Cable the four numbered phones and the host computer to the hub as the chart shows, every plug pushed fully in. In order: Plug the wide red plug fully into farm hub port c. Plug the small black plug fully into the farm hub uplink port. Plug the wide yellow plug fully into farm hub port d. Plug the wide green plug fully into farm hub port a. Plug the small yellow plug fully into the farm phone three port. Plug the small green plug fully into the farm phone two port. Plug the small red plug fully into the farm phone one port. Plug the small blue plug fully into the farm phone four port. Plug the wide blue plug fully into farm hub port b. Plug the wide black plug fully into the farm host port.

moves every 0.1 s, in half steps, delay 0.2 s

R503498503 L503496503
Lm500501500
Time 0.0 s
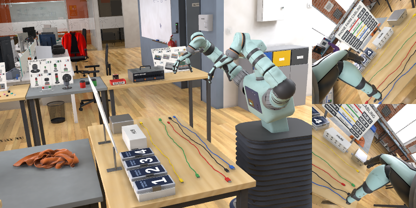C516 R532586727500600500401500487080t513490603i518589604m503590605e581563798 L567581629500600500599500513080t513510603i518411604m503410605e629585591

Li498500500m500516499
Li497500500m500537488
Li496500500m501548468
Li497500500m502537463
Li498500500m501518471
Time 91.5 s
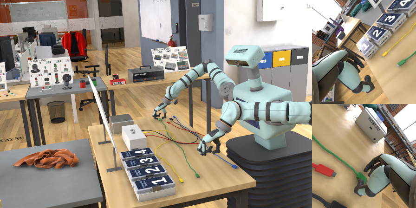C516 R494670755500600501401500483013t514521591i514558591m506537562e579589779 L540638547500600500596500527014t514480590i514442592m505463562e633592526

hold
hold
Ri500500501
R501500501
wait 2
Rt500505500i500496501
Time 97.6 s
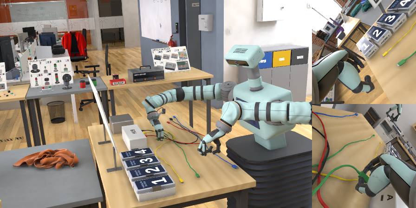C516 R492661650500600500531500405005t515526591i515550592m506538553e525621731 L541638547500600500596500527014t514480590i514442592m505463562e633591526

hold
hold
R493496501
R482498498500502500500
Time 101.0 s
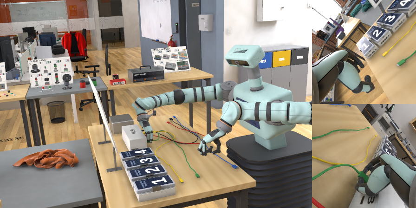C516 R479662647500600500528500404005t515526591i515550592m506538553e523622718 L541638547500600500596500527014t514480590i514442592m505463562e633592526

R490496501
R489496499
R490496501
R491498502
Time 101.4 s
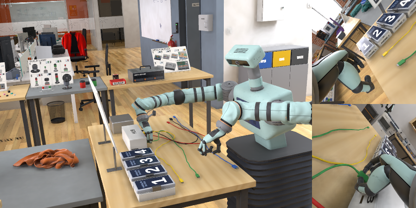C516 R478662647500600500528500404005t516526591i516550592m506538553e523622716 L541638547500600500596500527014t514480590i514442592m505463562e633592526

R493498501
hold
R493498501499502499500
Rt499518490i503482487
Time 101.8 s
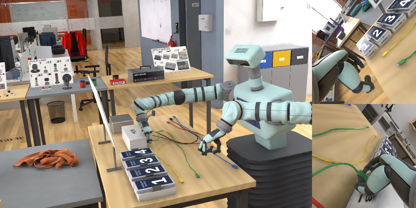C516 R477662646499600500528500404004t517526591i516550592m506538553e523622715 L541638547500600500596500527014t514480590i514442592m505463562e633592526

R497496503t499509496i501491495
R500496503t500499500i500500501
R501496504t500498500i500501500
R501496504t500498500i500502500
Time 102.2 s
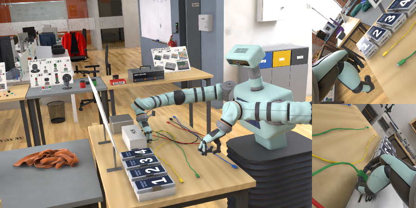C516 R477662646499600499528500404004t516527591i516550592m505538553e523622716 L541638547500600500596500527014t514480590i514442592m505463562e633592526

R503496503t500498500i500502500
Rt500497501i500503500
R505496503t500497500
R511498506t500499500
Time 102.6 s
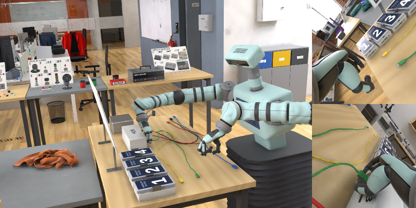C516 R477662646499600500528500404008t517524591i515552592m506538553e523622717 L540638547500600500596500527014t514480590i514442592m505463562e633592526

R517498507t500501500
R522500507t499502500i499501500m500499503
R521500508501502499500m500500505e501496516
R517498507m500500505
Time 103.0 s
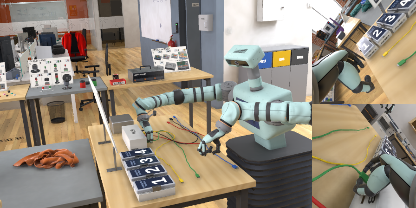C516 R479662647500600500528500404011t516522591i516554592m506538553e523622719 L540638547500600500596500527014t514480590i514442592m505463562e633592526

R511498503500500500500t499501499m500500505
Rm499500504
Rm499499504
R501496501t499503500i500496500
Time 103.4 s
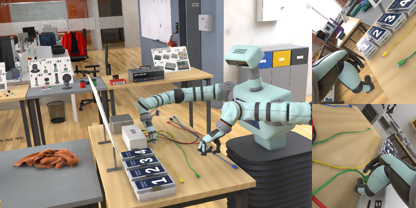C516 R482663648500600500527501404010t516523591i515555592m506537558e523621723 L541638547500600500596500527014t514480590i514442592m505463562e633592526

Rt500504500i501494500m500500502
Rt500504500
Rt500503500i501494499
Ri501494500
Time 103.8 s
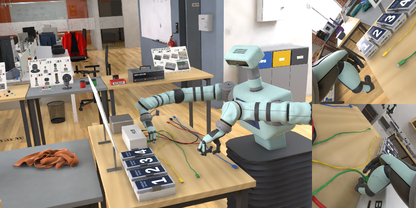C516 R482663648500600500527500404006t515526590i515552592m505536562e523621723 L541638547500600500596500527014t514480590i514442592m505463562e633592526

hold
Rt500503500i500495500
Rt500504500i500495499
Rt500499500i501495498
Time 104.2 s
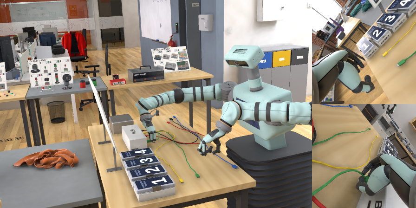C516 R482663648500600500527500404000t515529591i516546592m505537562e523621723 L541638547500600500596500527014t514480590i514442592m505463562e633592526

Rt500502499i501497498
Rt501506497i501494496m500500498
Rt501510495i501492494m500500497
Rt501509496
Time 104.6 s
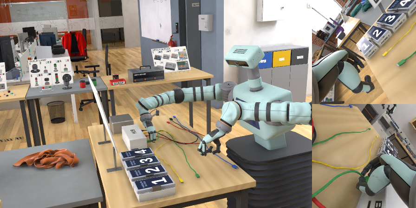C516 R482663648500600500527500404000t515529591i516543592m505537562e523621723 L541638547500600500596500527014t514480590i514442592m505463562e633592526

Rm500500497
Rm500500497
R503496500
Rm500500497
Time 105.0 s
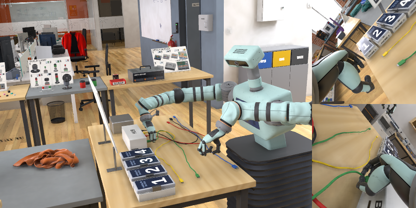C516 R482663648500600500527500404000t515530590i517543592m505537559e523621723 L540638547500600500596500527014t514480590i514442592m505463562e633592526

hold
Rm500500498
R500496500m500500498
R496496498m500500498
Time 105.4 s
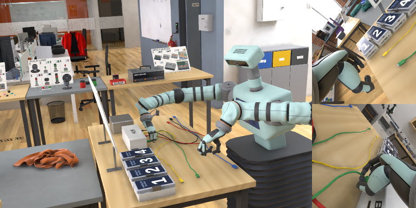C516 R482663648500600500527500404000t515530590i517543592m505537556e523621723 L541638547500600500596500527014t514480590i514442592m505463562e633592526

R494496500
R493498501m500501498
R492498500
R489500499
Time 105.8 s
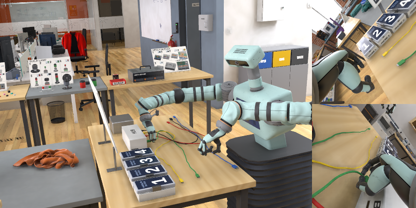C516 R482662648500600500527500404000t515530590i517543592m505537554e523621722 L541637547500600500596500527014t514480590i514442592m505463562e633592526

R489500499
R490498501
R490498501
R489498502
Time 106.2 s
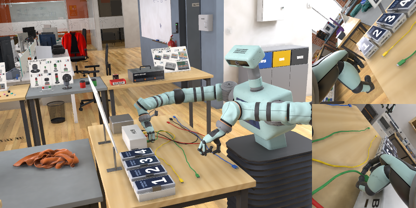C516 R481663647500600500527500404000t516530590i517543592m505538552e523621720 L541638547500600500596500527014t514480590i514442592m505463562e633592526

hold
hold
hold
R494498503
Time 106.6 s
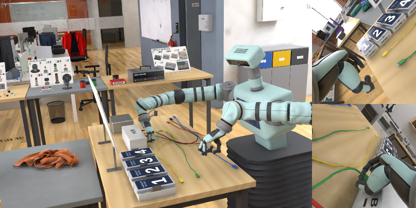C516 R480663647500600500527500404000t518531590i517543592m505538552e523622719 L541638547500600500596500527014t514480590i514442592m505463562e633592526

R498498504t498506497i500493496m500500501
R503496503t497502499i499499498m500499504
R504496502t497498500i498506500m500500507
R505496503t497496500i498509500m500499509
Rt497496500i498509500
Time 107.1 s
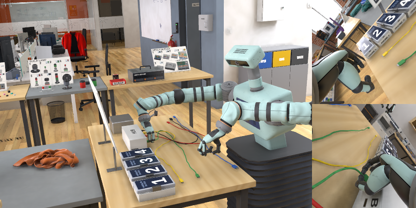C516 R480663647500600500527500404000t518530590i518543592m505538553e523621720 L540638547500600500596500527014t514480590i514442592m505463562e633592526

R503496503
R503490503t498498500i499502500
R504482504
R510472505t498499500i500499500
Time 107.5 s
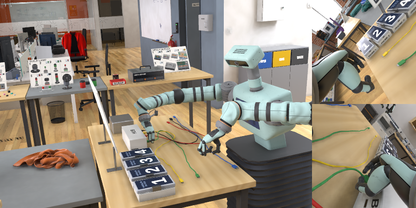C516 R481663647500600500527500404005t515527590i515553591m505537562e523621721 L540638547500600500596500527014t514480590i514442592m505463562e633592526

R515466505t499500500
R511474503t501501500
hold
hold
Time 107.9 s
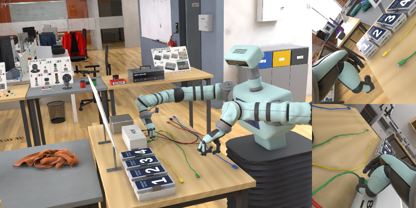C516 R482658648500600500527500404006t513526590i515553591m505537562e523619723 L540638547500600500596500527014t514480590i514442592m505463562e633592526

hold
R510482505 L487500506t500499500i500502500
R519464507 L467504511t500496499i501504498m500500499
R535452515500502500500 L448506517500502500500t500499500i500501500m500500501
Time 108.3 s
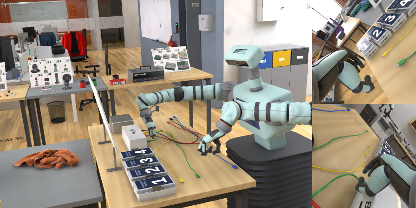C516 R482657648500600500527500404005t515527590i515553591m505537562e523618723 L540638547500600500596500527014t514480590i514442592m505463562e633592526

R547448522500506500500t500496500i500503500 L432510520
R542458535500518500500t499494501i499506500 L419514524499502501500m500500501
R527472545499530499500e522474564 L415518525499502501500
R514484549499534499500 L428526521500502503500
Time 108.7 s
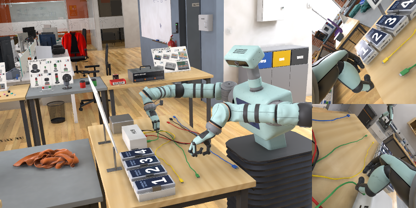C516 R489648650499600501525501403006t515526590i515553591m505537562e525613730 L529640550501600500597499526012t514478590i514443591m505464563e621592527

R507490547499536499500t500498500 L447534518500502503500
R507492544500536497500 L471534510
R507490544500536497500 L491530502500502503500
R507490544500536500500 L501516501
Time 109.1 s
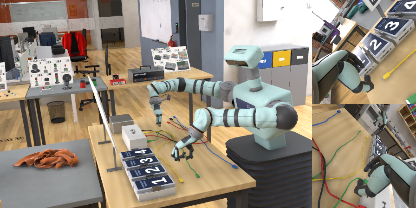C516 R493644660499600500500500400014t514521591i514558592m505537562e530608744 L513646554501600500597499524013t514479590i514443592m505464563e605596530

R506490546500536500500
R504490547500534500500
R505492544500534500500
R505492544500536500500
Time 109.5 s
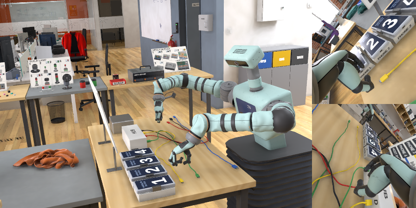C516 R494642670500600500472500404014t514520591i514559592m505537562e537604755 L512651555500600500597500523013t514479590i514443592m505464563e603598530

R505490544500536500500
R505490544500536500500
R506492546501536499500
R506492546501536499500
